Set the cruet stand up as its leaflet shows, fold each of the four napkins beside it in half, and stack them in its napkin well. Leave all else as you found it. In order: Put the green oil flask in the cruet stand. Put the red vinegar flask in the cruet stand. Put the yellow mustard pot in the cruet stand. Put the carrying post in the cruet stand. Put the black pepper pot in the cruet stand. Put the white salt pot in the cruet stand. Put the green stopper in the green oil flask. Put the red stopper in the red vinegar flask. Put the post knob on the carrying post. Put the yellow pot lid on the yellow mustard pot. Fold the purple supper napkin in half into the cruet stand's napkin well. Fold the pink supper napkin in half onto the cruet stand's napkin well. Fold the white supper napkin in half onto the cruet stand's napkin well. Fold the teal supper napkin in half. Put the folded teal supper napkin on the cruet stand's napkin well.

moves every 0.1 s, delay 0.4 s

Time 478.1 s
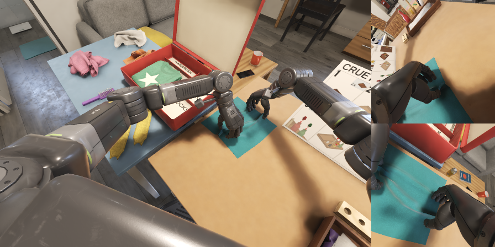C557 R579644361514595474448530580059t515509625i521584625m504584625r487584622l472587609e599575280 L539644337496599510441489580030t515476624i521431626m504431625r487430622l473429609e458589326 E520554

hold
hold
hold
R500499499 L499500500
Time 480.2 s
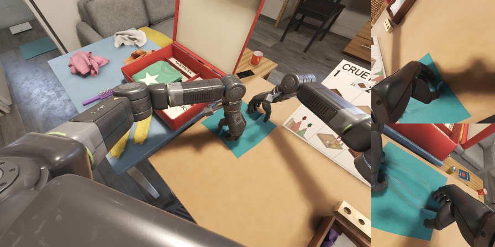C557 R580645358512596475451528583062t515509625i521588626m505585626r487584622l472587609e603577277 L539646338482594528443467575032t515476624i521428626m504431625r487430622l473429609e462586328 E520554

R503499492499502499500 L497499502i500502499
R502499494i499502500 L498500502
R501500496i500501500 L498500502i500499500
R500500497500501500500 L498500501
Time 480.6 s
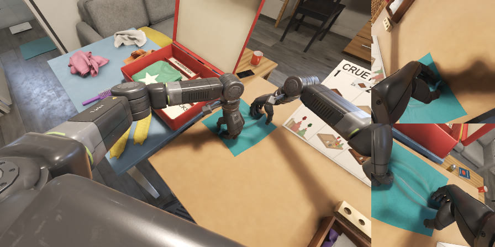C557 R581645355511596474453528584060t515509625i522582626m504585626r487584622l472587609e606577274 L538646339482594529443466575031t515476624i521430626m504431625r487430622l473429609e461585328 E520554

R500501497 L499500500
L499501500
Rm501498500
hold
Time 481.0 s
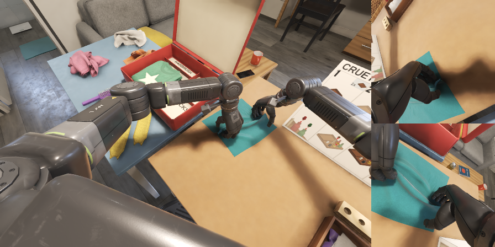C557 R582645352512596473455529584060t515509625i521584626m504585625r487584622l472587609e608577272 L537646340482594529443466575030t515476624i521431625m504431625r487430622l473429609e461585328 E520554

hold
R499499500t500502500i500498500m500498500r500498500l500498500 L498499500498501499500
R499498501500500501500t501504500r500494500l500494500 L497498501496501497500
R499499501503500502500t500501500m500498500r500498500l500498500 L497498501495500496500
R499499501505500502500t500504500i500495500m500495500r500495500l500496500 L498498501495500496500
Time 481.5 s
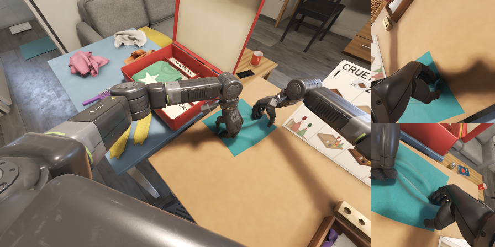C557 R583645352511596473455529585060t515509625i521585626m504584625r487584622l472587609e609577272 L537646341482594529443466575030t515476624i521431625m504431625r487430622l473429609e461585328 E520554

R499499501506500503500t500504500 L499499500495500496500
R500500501506500503500i500495500m500495500r500495500l500495500 L498500500495500496500
R500502501506500503500t500504500i500495500m500496500 L498500500495500496500
R499502502507500503500t500504500i500495500m500495500r500495500l500495500 L498500500495501496500t500498500i500502500m500502500r500502500l500502500
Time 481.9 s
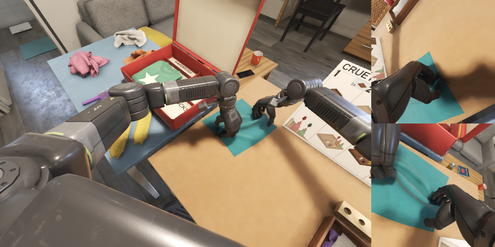C557 R583645352510596475455527585056t515511625i521583626m504582625r487581622l472582609e609577271 L536646341485596524443472577031t515476624i521431626m504431625r487430622l473429609e459586328 E520554

R500501502508500504500t500504500i500495500 L498500499494501496500t500496499i500503499m500501500r500506500l500505500
R500501500508500504500t500505500i500494500m500495500r500495500l500495500 L498500499494500496500t500498500i500502500m500501500r500502500l500501500
R499500500507501504500t500505500 L499501499494500495500t500495499i500503499m500501500r500505500l500504500
R499500501506501503500t500505500i500495500m500495500r500496500l500496500 L498501500494500495500t501489498i500506499m500503499l500503500
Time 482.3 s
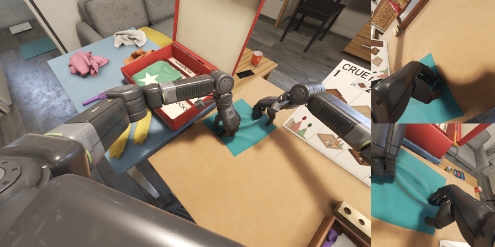C557 R582646353506598483454518587046t515515625i521577626m504576625r487576622l472578609e611579268 L536646341491598517441481579031t515476624i521431626m504431625r487430622l473429609e458588327 E520554

R498500501505500502500t500505500 L498501501494500496500t500499500i500501500m499500500r500501500l500501500
R498500501504500502500t500504499i500497499m500499499 L498500501495500496500t500504501i500498501m500500501r500496500l500497500
R499500500503500502500t500510498i500495499m500497499 L499500499496500497500i500496501m500499501
R500500499502500501500t500501500i500501500m499500500 L498500499497500498500
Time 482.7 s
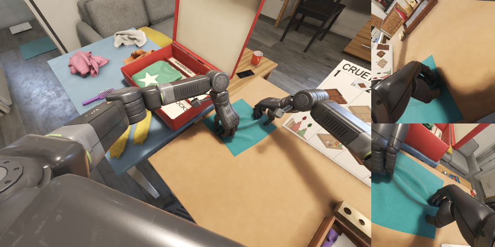C557 R582647355499600495454504589034t515521625i521570626m504570625r487571622l472573609e613582263 L536647340498600507441493581024t515472624i521434625m504432625r487435622l472432609e456590326 E520554

hold
R499499499501500500500m500501501
Ri500501500
hold
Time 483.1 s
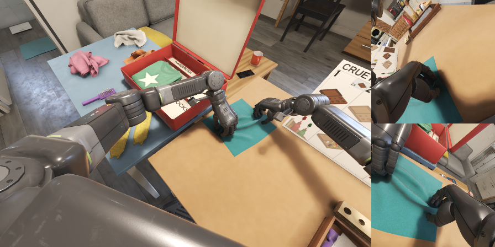C557 R582647355497600499454499589025t515527624i521566625m504568625r487569622l472571609e614584261 L536648341502600501441501581024t515472624i521434625m504433626r487433622l472431609e456591325 E520554

Rt500503500i500497500m500497500r500497500l500497500 Lt500498500i500502500m500503500r500503500l500502500
Rt500504499i500498499m500498499r500494500l500493500 Lt500492498i500504499m500502499r500506500l500506500
R500499500t500509498i500496499m500497499r500494500 Lt501485496i500508498m500504498r500506500
Rt500503500i500496500m500496500r500497500l501497500 L499499500t502480494i500510497m500505498r500505500l500505500
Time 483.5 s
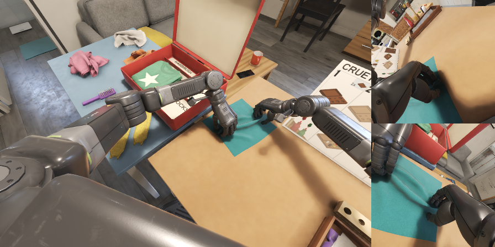C557 R582647355496600501454497589027t515526624i521568625m504568626r487569622l472571609e614584260 L536648340503600499441502581026t515474624i521433625m504433625r487432622l472430609e456591325 E520554

R500498501t500501500i500500501m500499500r500498500l501498500 Lt501486496
Rt501506499i500497500m500498500r500498500l500498500 Lr500502500
R500498500t500501500i500498500m500496500r500495500l500495500 Lt500495499i499504500m500503500r500502500l500502500
R501499500t500502501i500496500 L498499500i499505499r500502500l500502500
Rt499500501i500497500m500496500r500494500l500495500 Lt501495498m500503500r500503500l500503500
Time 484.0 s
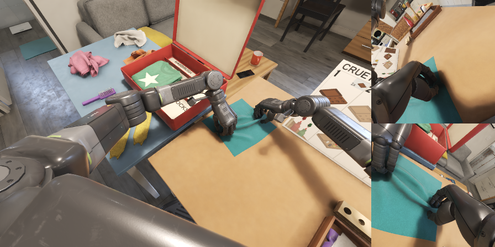C557 R582648356496600501454498589016t515533623i521564625m504564625r487563622l472565609e614584261 L536648341503600500441502581007t516460621i521440624m504437624r487438622l472436609e456591325 E520554

R500499500t499502501i500496500m500495500r500494500l500495500 Lt501493498i500507498m500503500r500503500l500503500
R500498500t500504500i500496500m500495500r500494500l500495500 Lr500503500l500503500
Rt500504500i500496500m500495500r500494499l500495500
Rt500505500i500496500m500495500r500494499l500495500 Lt501492497i500508497m500503499r500502500l500502500
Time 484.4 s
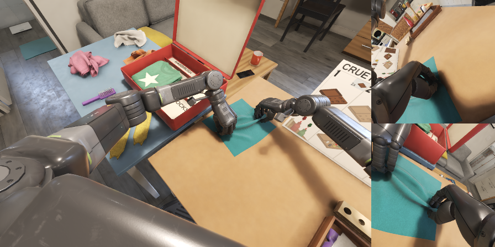C557 R583647356496600501454498589012t516534624i521562625m504560625r487559622l472561609e614584261 L535648341503600500441502581000t516455620i521442624m504441624r487441622l472439609e456591325 E520554

Rt500505500i500496500m500495500r500495500l500495500 Li499509497r500502500
Rt500505500i500495500m500495500l501496500
Rt500506500i500495500m500495500 Ll500501500
Rt500507499i500493499m500495499 Lt501491496i500509497
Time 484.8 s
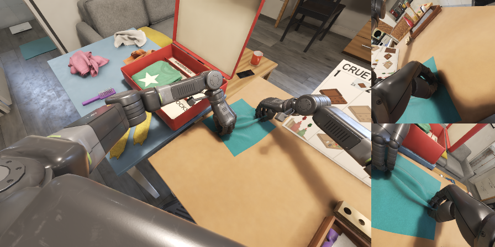C557 R583647356496600501454498589003t515537624i521557625m504555625r487552622l472555609e614584261 L535648341503600500441502581000t516455621i521442624m504443624r487444622l472442610e456591325 E520554

Rt500503499i500492498m500496499 Lr500501500
Rt501511497m500496498
Rt502519493i499490496m501494497 Lm500503499
Rt503527490i498488495m501492496 Ll500501500
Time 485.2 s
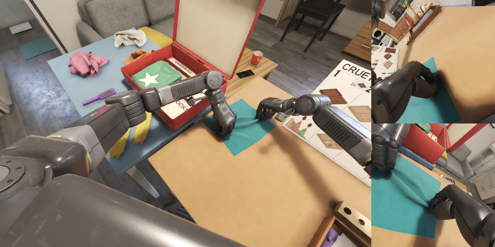C557 R583647356496600501454498589000t515539625i521554626m504551626r487547622l473550609e614584261 L535648341503600500441502581000t516455621i520442625m504444624r487445622l472443610e456591325 E520554

Li499509497
hold
hold
hold
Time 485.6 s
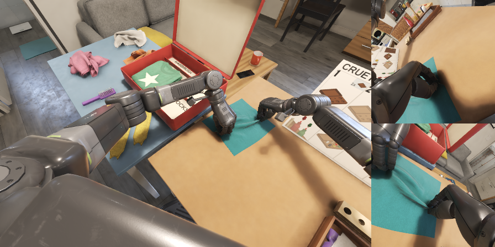C557 R583647356496600501454498589000t515539626i522552626m504550626r487547622l473549609e614584261 L535648341503600500441502581000t516455621i521442625m504444624r487446622l472444610e456591325 E520554

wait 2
R499494500 L499493499500501501500
R498487500500500499500 L500486499501502501500
R498479501500501498500 L501479499501503501500
R498475500499501498500 L500475498500503501500
R497471500499501498500 L500471497500503502500
R496469500e505484504 L499471497500503502500
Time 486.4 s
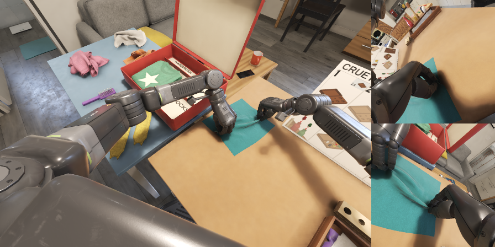C557 R583646356497600501454498589000t515541626i521553626m504550627r487547622l473549609e614584261 L535646341502600500442502581000t515455621i521443625m504444624r487446622l472445610e456591325 E520554

R496480500 L499480498500502501500
R498492499
hold
hold
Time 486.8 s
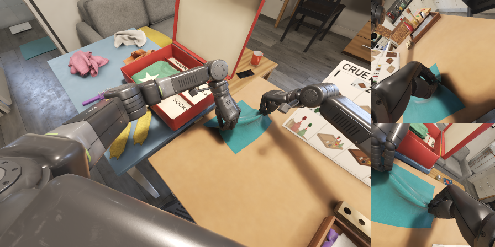C557 R582635357499600500455500589000t515541626i521553626m504550627r487547622l473549609e616579261 L536636340500600500445500584000t515455621i521443625m504445624r487446622l472445610e457587328 E520554

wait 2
R498493500 L498494497
R496487500 L497487495
R494480500500499499500 L495480494e493491505
R493476499 L495477493
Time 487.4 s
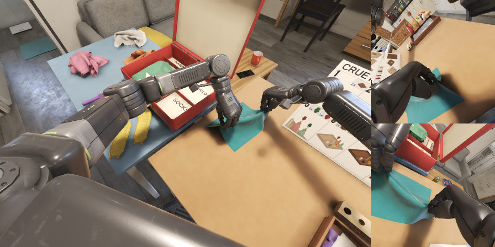C557 R582632357499600500455500589000t515541626i521553626m504550627r487547622l473549609e617576262 L535633340500600500446500584000t515455621i521443625m504445624r487446622l472445610e457585329 E520554

R492471500500498500500 L494473492
R491470500 L493471491
R488470500500497500500 L492471489
R484473499500496500500 L490473487500499500500
